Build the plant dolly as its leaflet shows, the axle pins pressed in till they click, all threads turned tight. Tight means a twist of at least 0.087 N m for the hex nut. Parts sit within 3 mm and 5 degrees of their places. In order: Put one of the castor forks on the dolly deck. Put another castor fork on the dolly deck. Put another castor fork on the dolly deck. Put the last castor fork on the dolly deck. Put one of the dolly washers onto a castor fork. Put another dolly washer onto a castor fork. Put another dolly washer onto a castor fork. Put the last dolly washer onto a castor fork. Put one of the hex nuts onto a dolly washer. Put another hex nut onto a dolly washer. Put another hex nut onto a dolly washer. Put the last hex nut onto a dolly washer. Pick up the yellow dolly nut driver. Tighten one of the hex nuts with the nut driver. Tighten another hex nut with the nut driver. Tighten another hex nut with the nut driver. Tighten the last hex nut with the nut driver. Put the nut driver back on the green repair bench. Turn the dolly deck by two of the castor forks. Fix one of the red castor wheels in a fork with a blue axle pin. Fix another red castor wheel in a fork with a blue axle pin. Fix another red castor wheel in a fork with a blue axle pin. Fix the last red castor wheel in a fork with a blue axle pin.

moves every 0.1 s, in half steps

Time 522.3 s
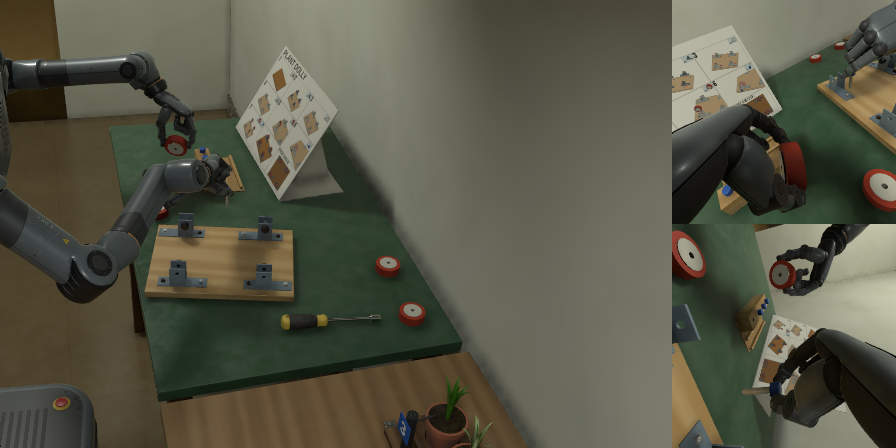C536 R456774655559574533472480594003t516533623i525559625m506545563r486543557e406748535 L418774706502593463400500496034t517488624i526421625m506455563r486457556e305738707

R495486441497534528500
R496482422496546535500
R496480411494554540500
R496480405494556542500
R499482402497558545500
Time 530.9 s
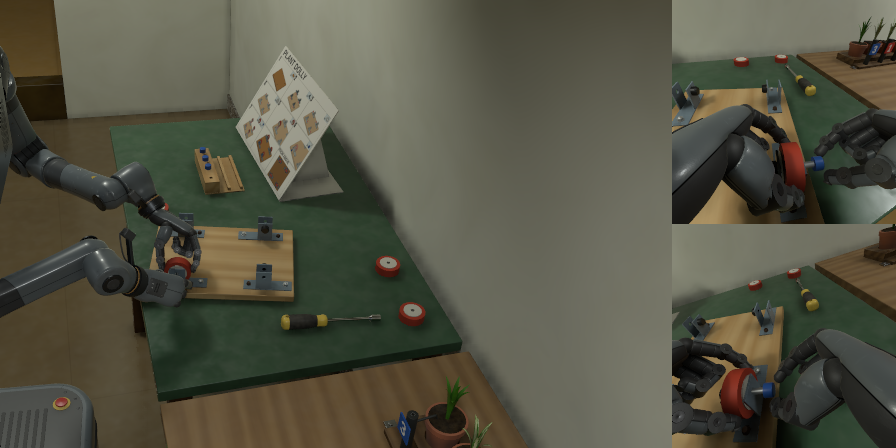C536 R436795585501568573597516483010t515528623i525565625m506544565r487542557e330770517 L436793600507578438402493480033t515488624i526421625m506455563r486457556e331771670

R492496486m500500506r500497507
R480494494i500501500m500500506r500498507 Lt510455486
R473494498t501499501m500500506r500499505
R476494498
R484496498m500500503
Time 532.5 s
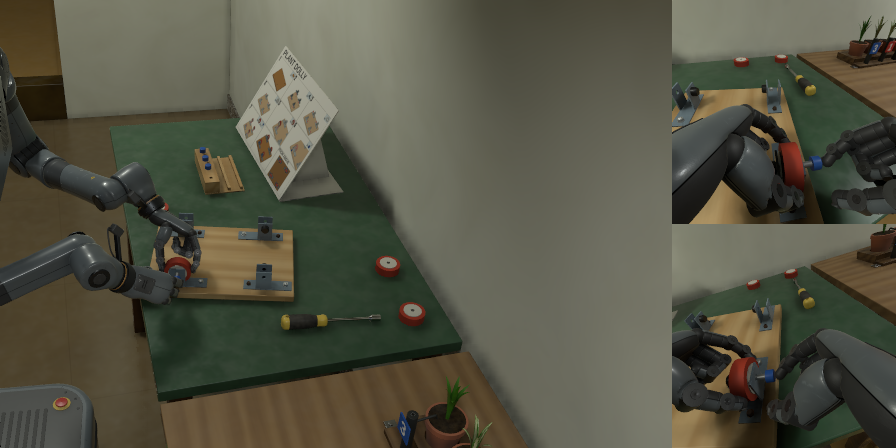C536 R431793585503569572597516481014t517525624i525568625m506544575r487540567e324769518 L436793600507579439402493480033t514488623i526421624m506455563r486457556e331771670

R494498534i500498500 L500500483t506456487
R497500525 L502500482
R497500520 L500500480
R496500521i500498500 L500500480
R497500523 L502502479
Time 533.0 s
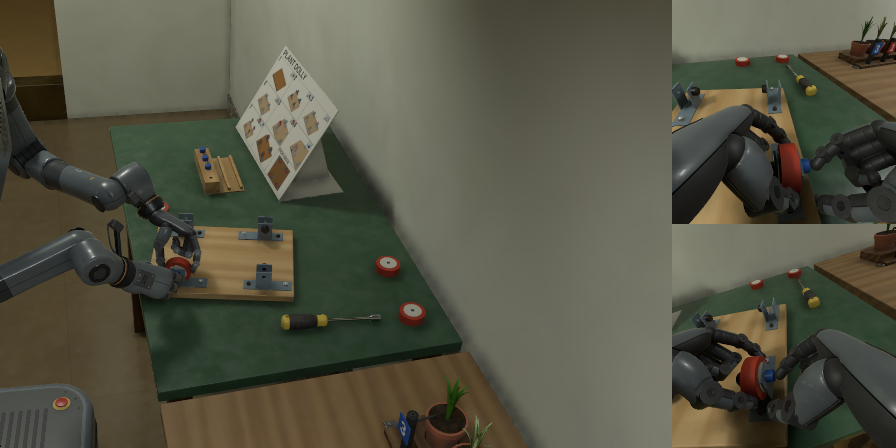C536 R430793588503569572597516481014t517525624i525568625m506544575r487540567e324769520 L436793599507579439403493479032t509487623i526421624m506455563r486457556e331771669

R497500525 L502502479
R497500528i500497500 L500502477
R497502528
R497502528i500496499
L500502477
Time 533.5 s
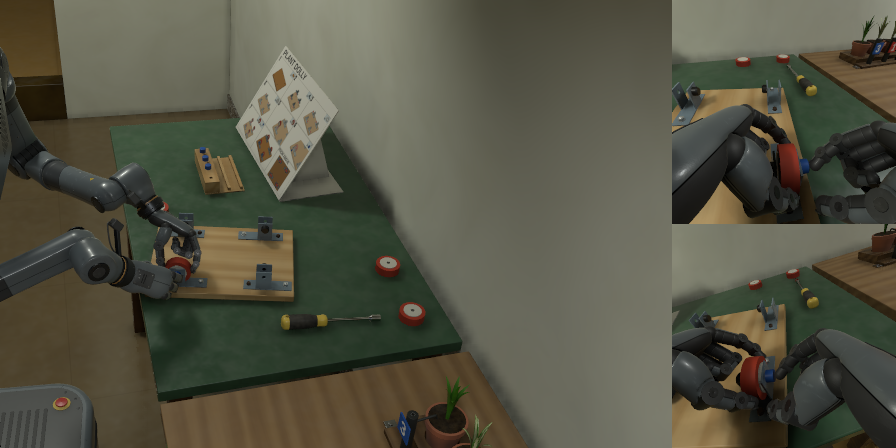C536 R430793588504569572597515479014t517525624i525568625m506544575r487540567e323769521 L436793599508579439403493478032t508487623i526422624m506455563r486457556e331771668

R497500531
L502502479
R497500528i499495500
R497500523 L500502483
R498500516 L500502486
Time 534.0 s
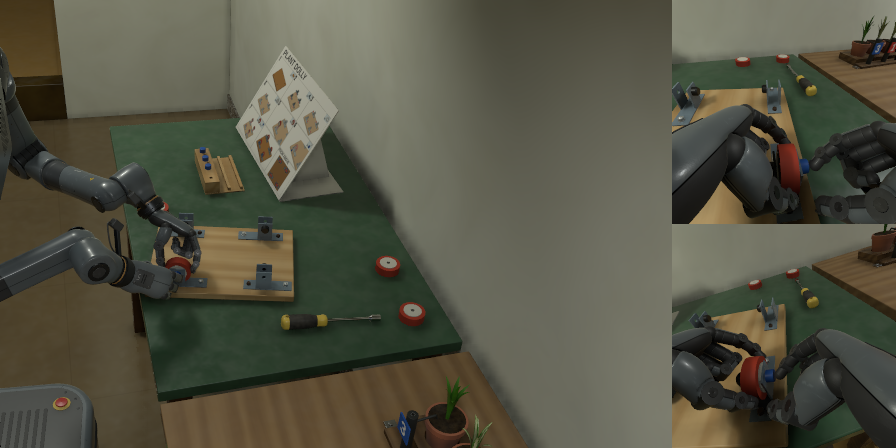C536 R430793588504569572597516479015t517525624i525569625m506544575r487540567e323769522 L436793599508579439403493478032t508487623i526422624m506455563r486457556e331771669

R500502508 L500502489
R501502501i499494500 L500502492
R501502496 L499502493
R501502493i500495499 L500502494
R501502493
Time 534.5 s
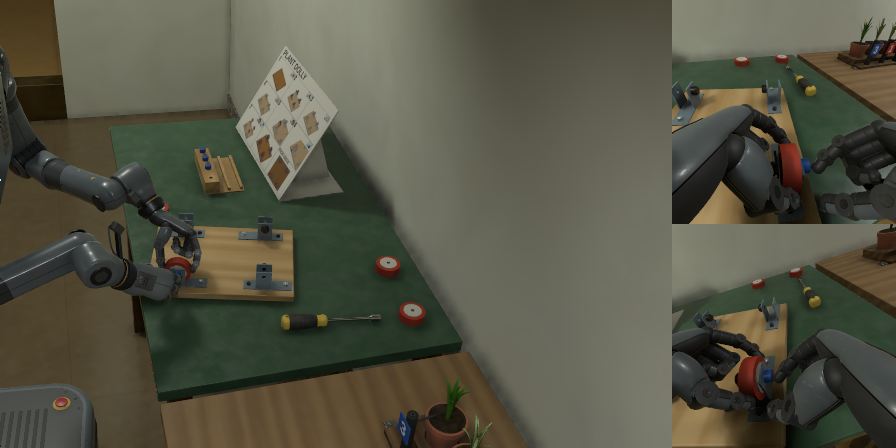C536 R430793588502568573597516482011t517525624i525562625m506544575r487540567e324769519 L436793600507578438402493479033t510487623i526422624m506455563r486457556e331771669

Ri500502500
Ri500505500 Lt509456487
hold
hold
hold
R500500497
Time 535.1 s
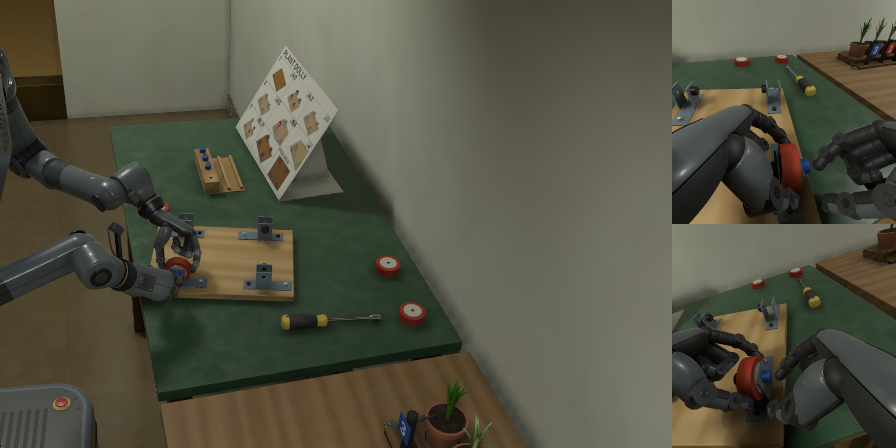C536 R430793587502568573597516483014t517525624i525567625m506544575r487540567e325769518 L436793599507578438402493480032t509487623i526422624m506455563r486457556e331771669

R501500496
hold
hold
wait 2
L501500499500500500500
hold
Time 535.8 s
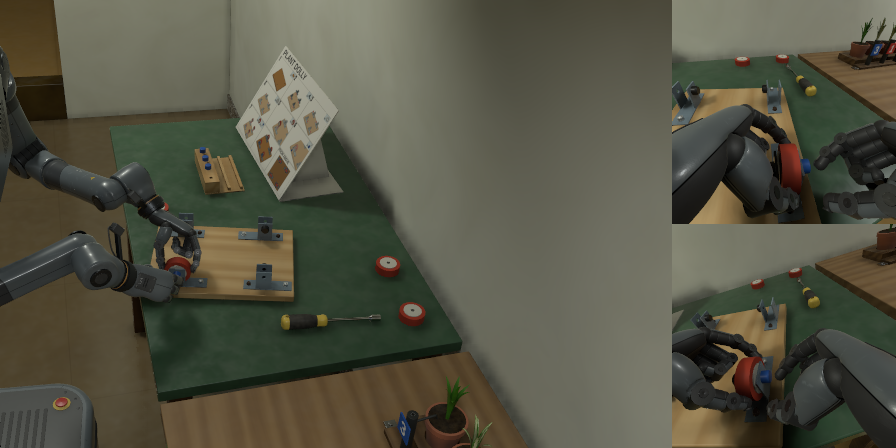C536 R431793587502568573597516483014t517525624i525567625m506544575r487540567e325769518 L436793599507578438403492479032t509487623i526422624m506455563r486457556e331771669

hold
R500500500
Lt507473496i498527494
Lt501495500i500505500
Lt500501500i500499500
Lt500501500i500499500
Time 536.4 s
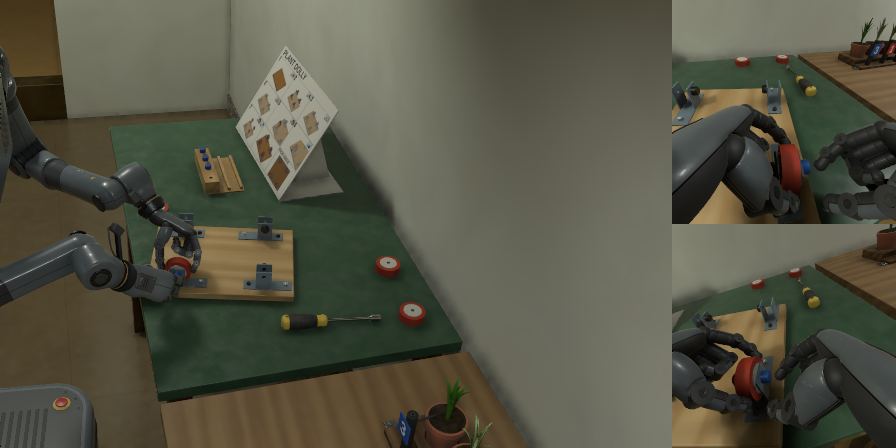C536 R431793587502568573597516483014t517525624i525567625m506544575r487540567e324769518 L436793599507578438402493479036t508490623i527420625m506455563r486457556e331771669

Lt500501500i500498500
Lt500501500i500498500
Lt503507500i501493500m500501503r500501503
Lt506511500i501488500m500500506r500502506
Lt507508500m500500506r500503507
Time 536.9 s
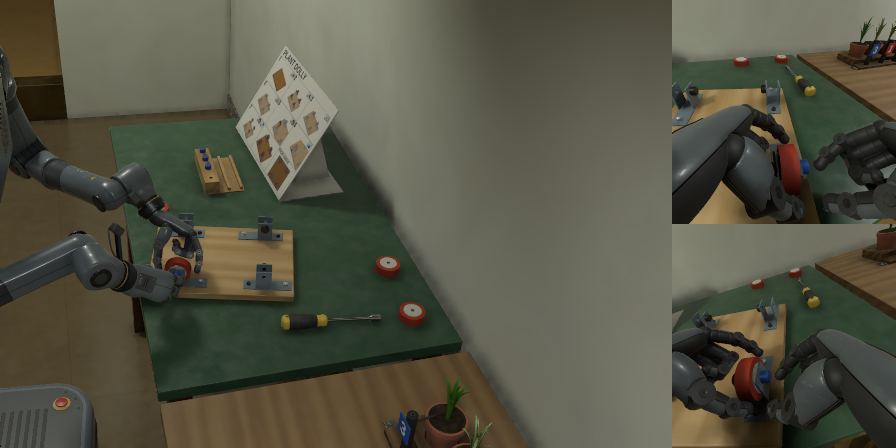C536 R431793587502568573597516483014t517525624i525567625m506544575r487540567e324769518 L436793599507578438402493480050t512499623i528410625m506456568r487459561e331771669

Lt505503500i500496500m500500506r500501506
Lt503499500i500501500m500500505r500500504
Lt502499501m500500504
R501496493 L499492501t501499501r500500502
R502486476 L499472501500502500500
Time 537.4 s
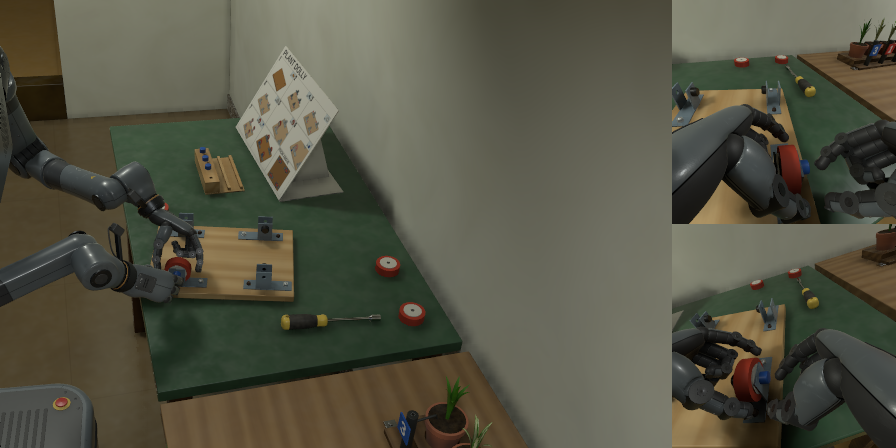C536 R431792586502568573597516483014t517525624i525567625m506544575r487540567e325769518 L436792599507578438402493480050t517499624i528409625m506456574r487459566e331771669

R502466462 L499448507m500500501
R503438460 L498428524
R502424467 L497426537
R502434479 L496444535
R500456489 L498466527
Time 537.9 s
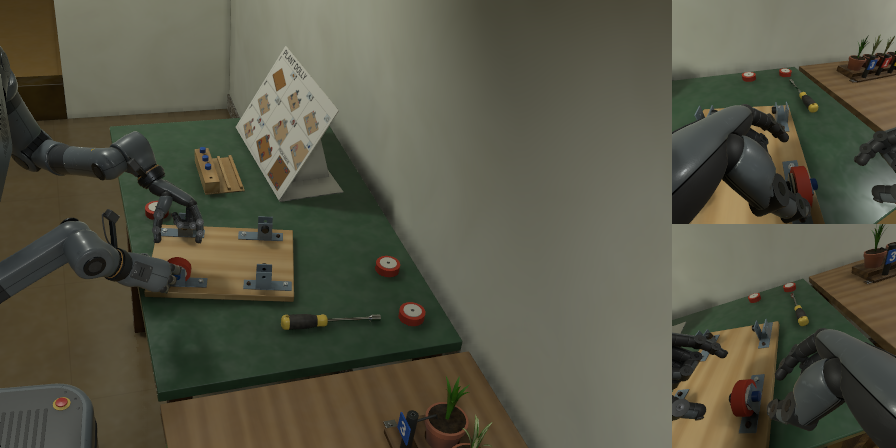C536 R431777577502568573597516483014t517525624i525567625m506544575r487540567e327767511 L435775606507578438402493480050t517499624i528409625m506456575r487460567e334769674

L498484513
R501496499 L500496503
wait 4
R499500501
hold
hold
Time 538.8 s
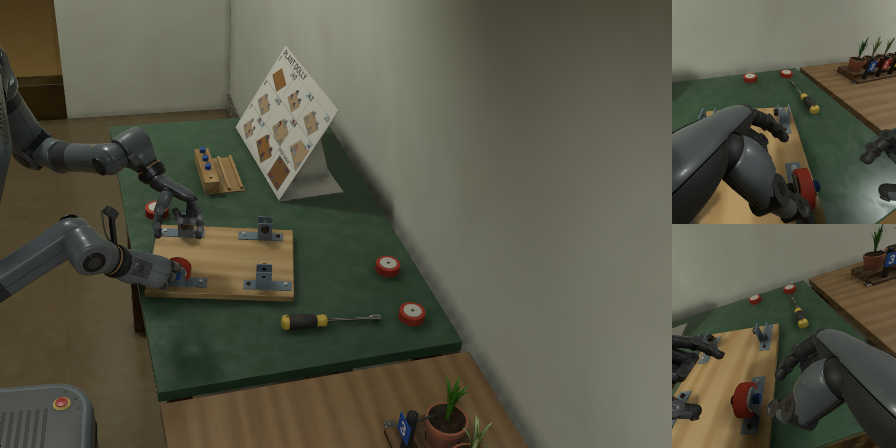C536 R431776577502568573597516483014t517525624i525567625m506544575r487540567e327767511 L435774607507578438402493480050t517499624i528409625m506456575r487460567e334768675

R511498483492490500500 L500498520510500501500t500501500i500499500
R523496461482478498500 L501496544521500502500
R539494434470464496500 L504496566534500503500
R549494415462454493500 L504498586544498505500
R554490407456446487500 L504496600551498506500e525462554
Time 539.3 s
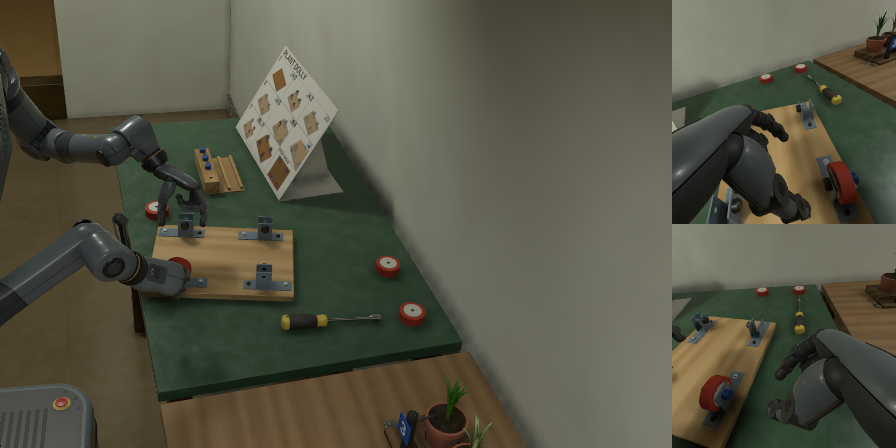C536 R438776564488582556599512504014t517525624i525567625m506544575r487540567e342762496 L436774622505590458402496479051t517500624i528408625m506456575r487460567e337764682

R554488401455444483500 L501496606552500507500e525458557
R553488400458444477500 L498496609554500506500e518458552
R550492403461444474500 L498498609554498506500e512458547
R546494407463446471500 L496498607555498507500
R542494414469450471500 L491500605557500506500
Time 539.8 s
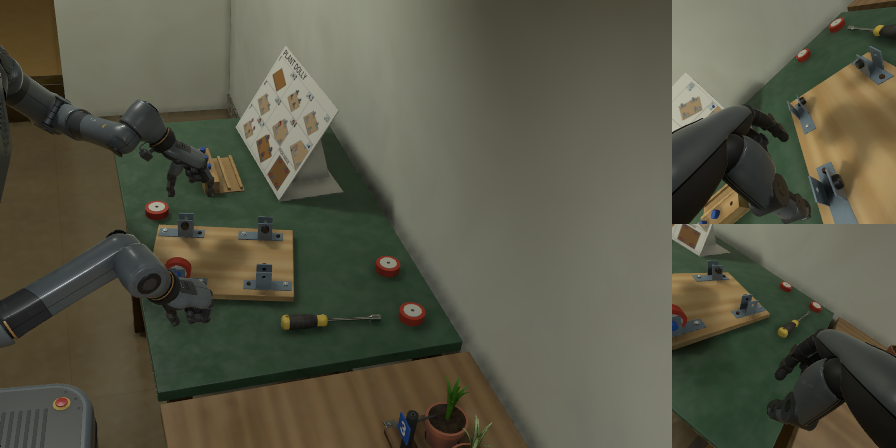C536 R452774536489598514586502551014t517525624i525567625m506544575r487540567e357746481 L435774653500600506403501477051t517500624i528408625m506456575r487460567e341753696

R530496434478462477500 L467502592559500506500
R519498456485476484500 L440506573559498506500
R509500477492488491500 L420528545559498506500
L414552518559498506500
R500500500 L425572501554500506500e489510494
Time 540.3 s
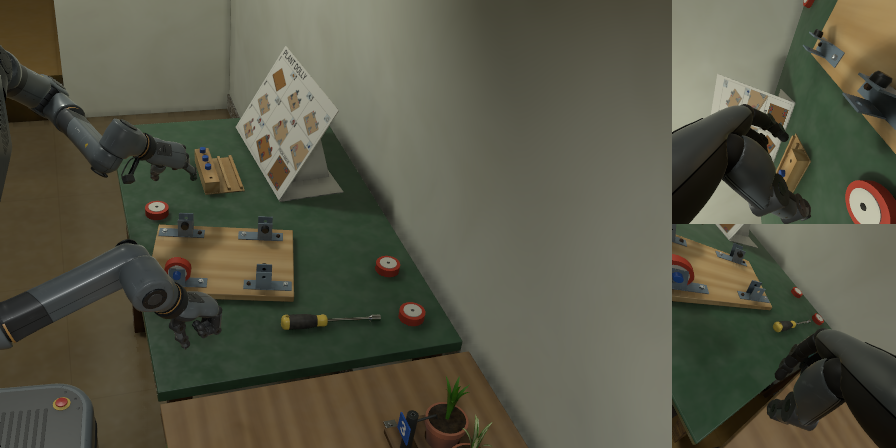C536 R457773525500600500573500568014t517525624i525567625m506544575r487540567e359742478 L422778671496584553403508479051t517500624i528408625m506456575r487460567e335747703

L443580494545500506500e500518486
L460566494534498506500
L473544496523498503500
L486522497511500500500
hold
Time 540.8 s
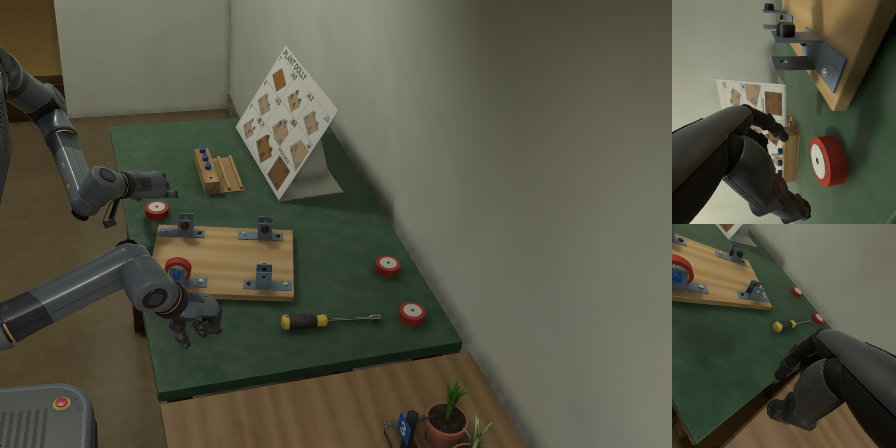C536 R457773525500600500574500568014t517525624i525567625m506544575r487540567e359742478 L409793671493561579402512482051t517500624i528408625m506456575r487460567e335751700

hold
L501500499499500501500
L501502499
L501512499
L501526496
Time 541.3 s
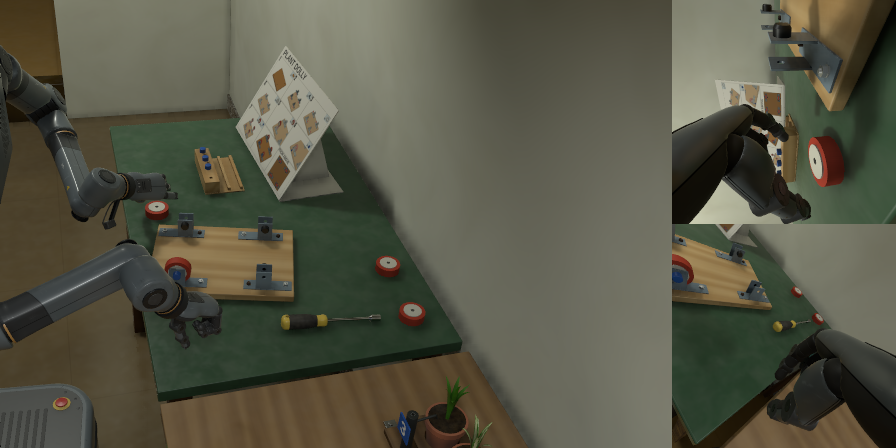C536 R457773525500600500574500568014t517525624i525567625m506544575r487540567e359742478 L409794671493561579402512482051t517500624i528408625m506456575r487460567e335752699

L501538496
L501544496
L500540497
L500528500
L499514501
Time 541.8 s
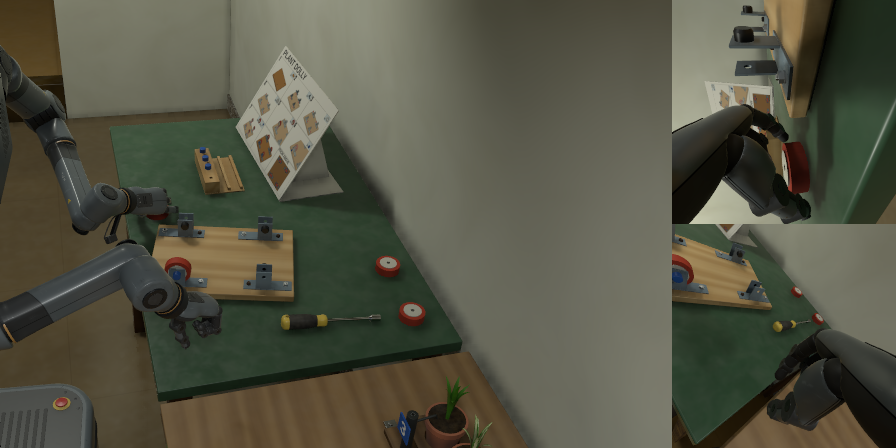C536 R457774525500600500574500568014t517525624i525567625m506544575r487540567e358742478 L410804670493561579402512482051t517500624i528408625m506456575r487460567e335755696

hold
hold
hold
Lt500496500i499506500
hold
Lt500496500i499506500
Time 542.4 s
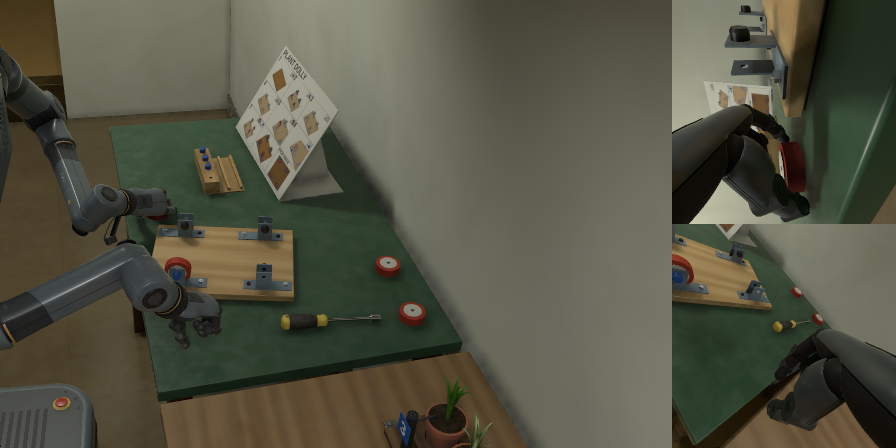C536 R457773525500600500574500568014t517525624i525567625m506544575r487540567e359742478 L410804670493561579402512482045t517496624i527413625m506456575r487460567e335755696

Lt500496500i499506500
Lt500496500i499506500
Li499505500
Lt500497500i500500501
Li500499500
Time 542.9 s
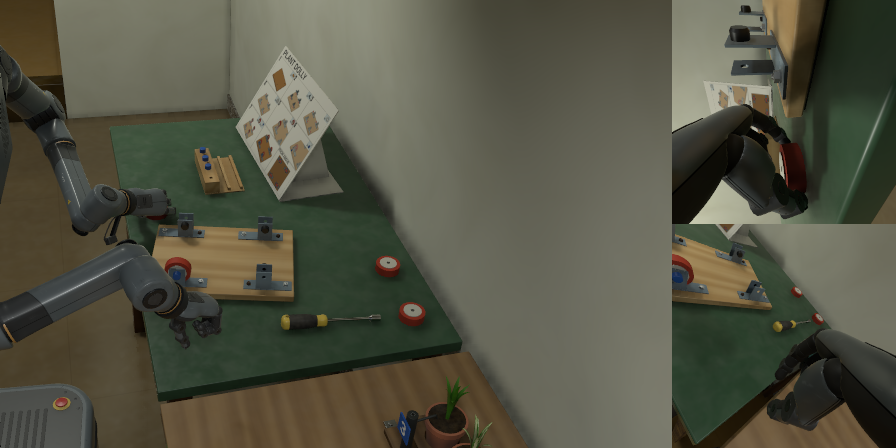C536 R457773525500600500574500568014t517525624i525567625m506544575r487540567e359742478 L410804670493561579402512482039t517492624i527418625m506456575r487460567e335755696

Lt500495500i499507499
Lt501478498i498524495m500500497r500500497
Lt503462492i497538488
Lt504456489i496540485m500500497r500500497
L500490500t506455487i496542484m500500497r500500497
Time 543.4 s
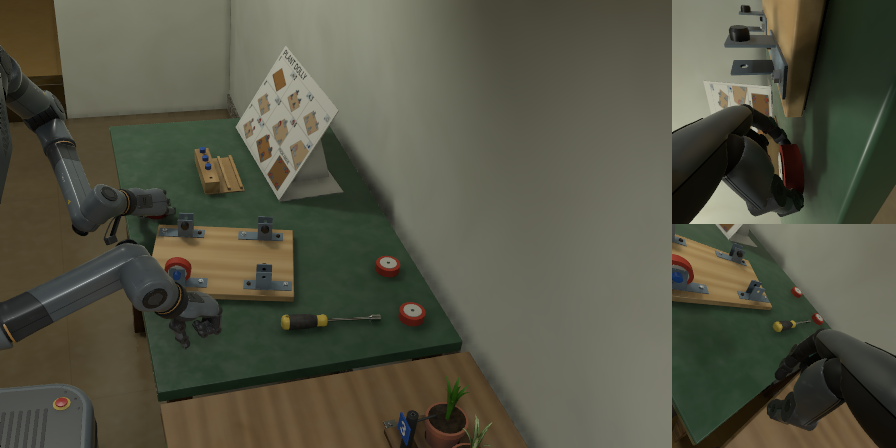C536 R457773525500600500574500568014t517525624i525567625m506544575r487540567e359742478 L410804670493561579402512482034t513489623i526422625m506456572r487459564e335755696

L500474500m500500497r500500497e506490509
L500454500t510456487m500500497r500500497e507486513
L500432500t510457488i496543483m500500497r500500497e506484514
L500420500e507484513
L500420500t510457488m500500497r500499497e508484511
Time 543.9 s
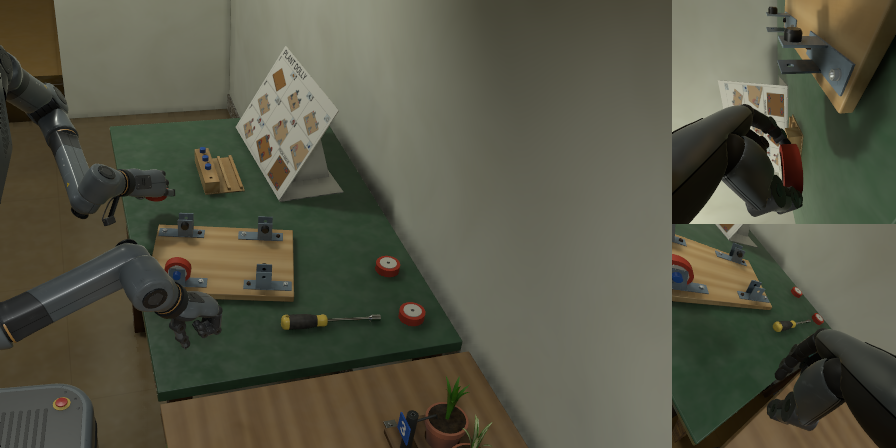C536 R457773525500600500574500568014t517525624i525567625m506544575r487540567e359742478 L410788670493562578402512482033t513488623i526422625m506456567r487459559e336751699

L500434500e508488509
L500452500m500500497e508492506
L500472500m500499498r500499499e507496501
L500488500
hold
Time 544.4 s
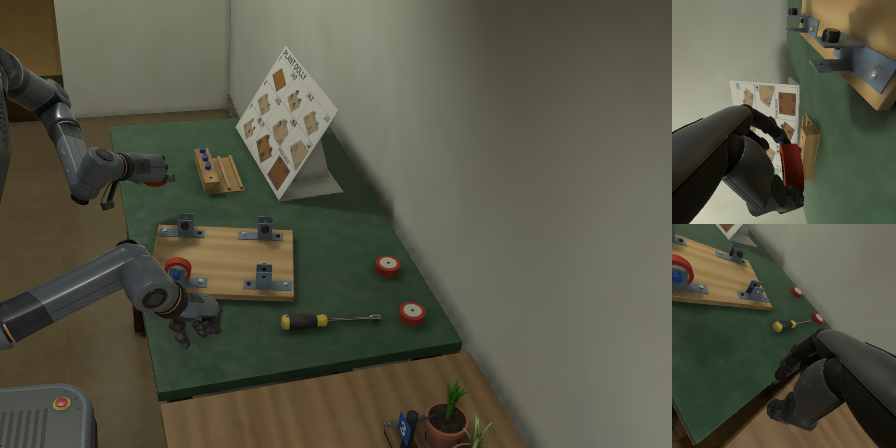C536 R457773525500600500574500568014t517525624i525567625m506544575r487540567e358742478 L410779670493562578402512482034t514489624i526422625m506455564r486458557e337749701

hold
Lt510456487 B501500501
B508500504
B522500511
B537501520
R511506506 B548501528
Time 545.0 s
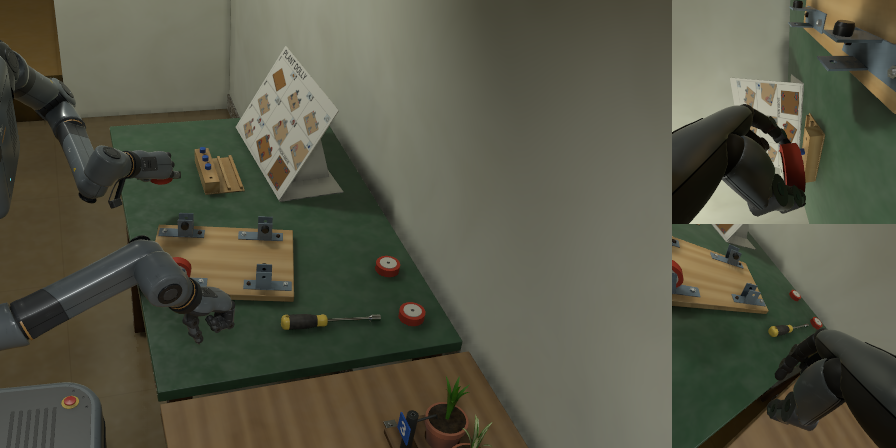C536 R463773528501600500572499569014t517525624i525567625m506544575r487540567e370742481 L413778672492561579403513480034t516489624i526422625m506455564r486458557e342749703

B555502531
B558502531
B555502529
B547501523
L496498499 B535501517
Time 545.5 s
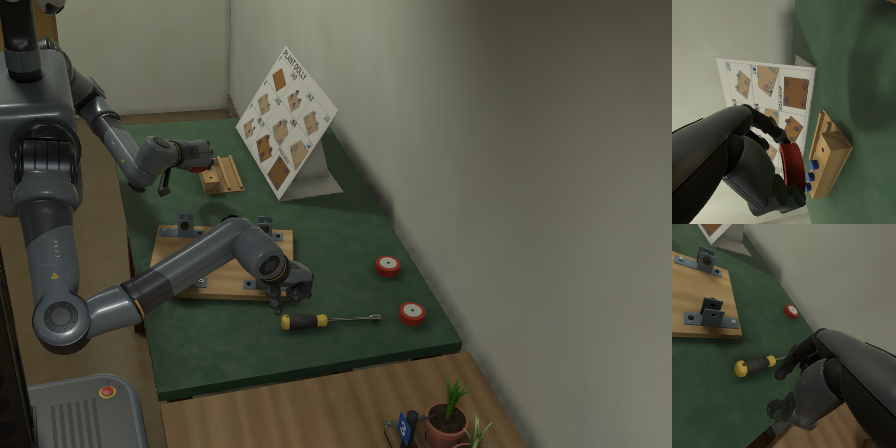C536 R501774556500600500563500577014t517525624i525567625m506544575r487540567e410742495 L434780693482562577406511468034t516489624i526422625m506455564r486458557e357749713

R496496496 B521500510
L493496496
hold
R493496496
hold
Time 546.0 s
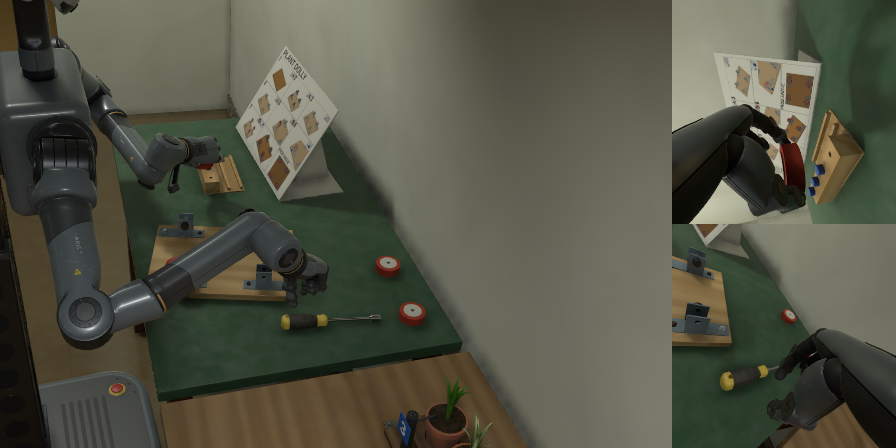C536 R506773560500600500562500578014t517525624i525567625m506544575r487540567e416742498 L436779695481561577406512467034t516489624i526422625m506455564r486458557e360749715

hold
hold
hold
hold
R491498520500496497500i500501500 L507492516493500499500
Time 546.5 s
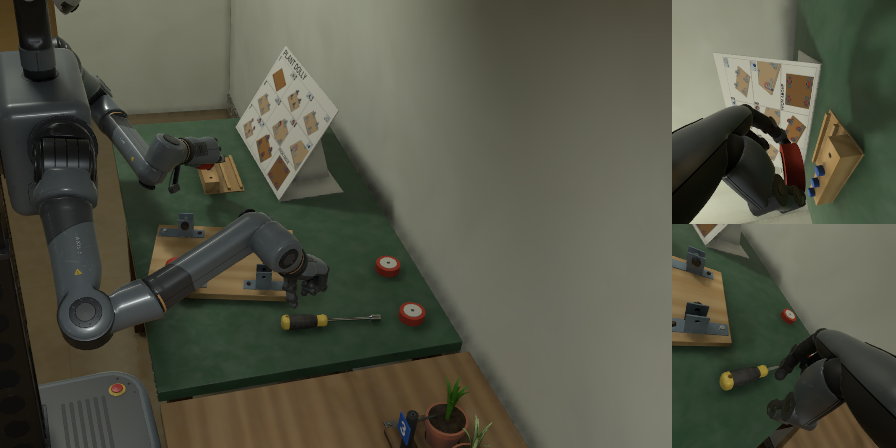C536 R506773560500600500562500578014t517525624i525567625m506544575r487540567e416742498 L437779696481561576406512467034t516489624i526422625m506455564r486458557e360749715

R484500544499490493500 L518486535484502496500
R474500571497484491500 L529480558475502494500
R463500590497480489500 L539474574466502491500
R458500603497478486500 L550474582460502488500
R455500609496476484500 L557478584456504487500
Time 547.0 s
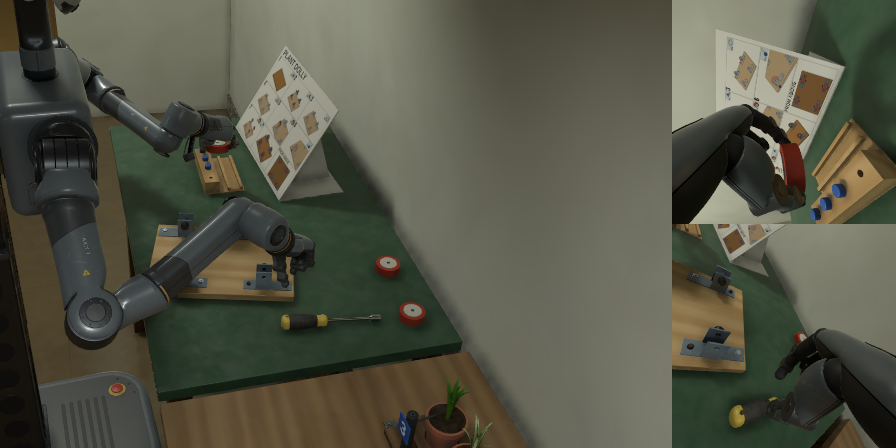C536 R499774579509600499549497587014t517525624i525568625m506544575r487540567e419744501 L446775711486580558407509465034t516489624i526422625m506455564r486458557e353740722

R457500610496474484500 L543486587452504486500e456448524
R458500609497474486500 L512494586448504484500e432442519
R458500609499476484500 L463496573451504484500e398434508
R460500607499476484500 L422496560455504486500e378424493
R460498604500476486500 L406496553458504488500e381426479
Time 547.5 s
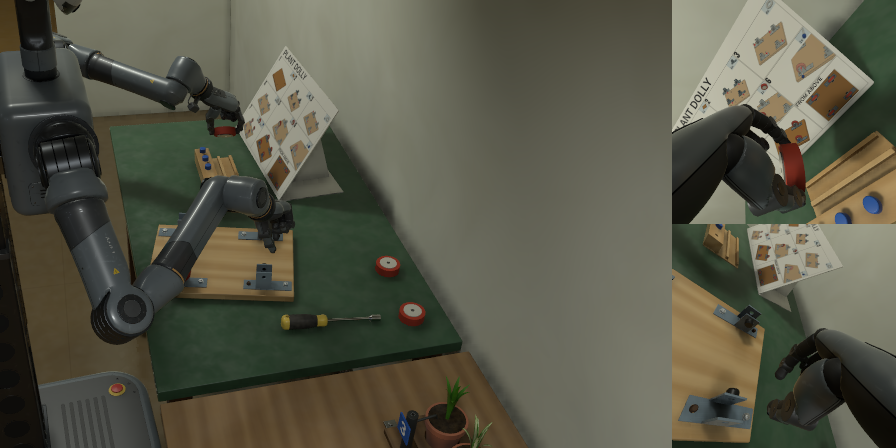C536 R490774606522597499530494595014t517525624i525568625m506544575r487540567e429750512 L447774729497598521406505465034t516489624i526422625m506455564r486458557e331723725

R461500603503476486500 L409498553459502490500e397438470
R458502603503474486500 L412500562459502490500e414456464
R451502604503474486500 L410500569459502490500
R444500603504474484500 L415500567462500490500
R440502601506474486500 L423500559465500490500
